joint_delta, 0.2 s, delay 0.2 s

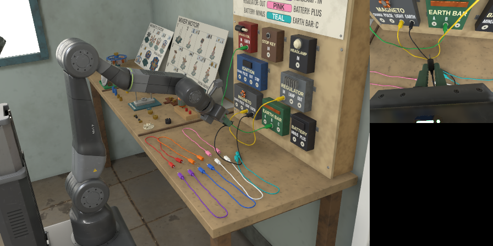R joints -6 13 95 9 28 -13, 589 10 948, 69 15 -71, 22 -98 0, 13. Torso joints 261. Base. Camera -46 -1096 1541, 36 83 -42, 91 -42 -6

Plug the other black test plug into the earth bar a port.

R454632412267460815487 B500500500
